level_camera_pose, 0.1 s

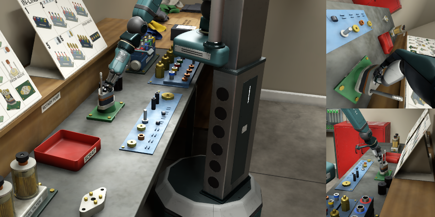R -171 564 1385, -36 92 14, -25 6 -97, 7, tips 14 31 124, 16 62 125, 7 44 68. Base. Camera 1472, 1 42 91, 100 -3 0
R457641596464592514475506403007t500500500i500500500m500500500 B500500500

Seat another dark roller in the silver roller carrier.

R457640596464592514475506403008i499501500m500500502
